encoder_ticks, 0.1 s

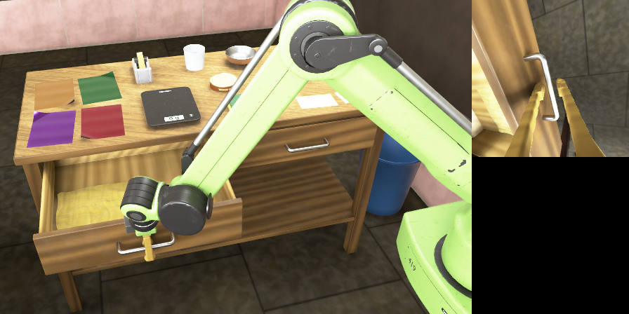R joints 24 52 149 -17 82 -22, 712 -376 54, 0 -31 -95, 1 95 -31, 26. Torso joints 169. Camera 726 498 999, -21 -77 -61, -96 26 1
2319,2638,3741,1860,2982,1798,26,169

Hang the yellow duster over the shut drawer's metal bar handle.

2313,2602,3716,1859,2982,1798,26,169
